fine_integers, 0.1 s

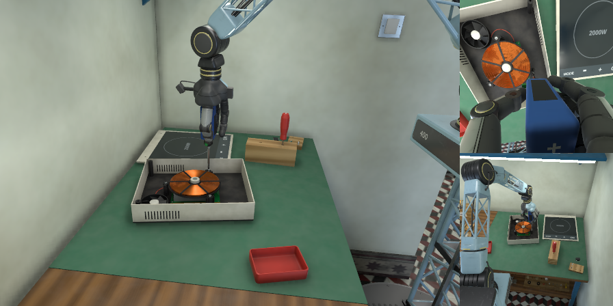R 749 -180 186, -1 -11 -99, -18 -98 11, 36, tips 0 -28 175, 30 30 178, 0 31 178, -30 15 174. Base. Camera 685 741 557, 0 -90 -43, -100 -2 4
74890,-17980,18624,30222,-2748,-69,3561,0,-2807,17482,3034,2979,17780,0,3084,17792,-3034,1533,17445,0,0,0

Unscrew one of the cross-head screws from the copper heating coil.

74836,-18051,18001,30188,-2747,-114,2087,0,-600,16682,3034,1286,17281,0,1164,17287,-3034,1579,17441,4,0,1
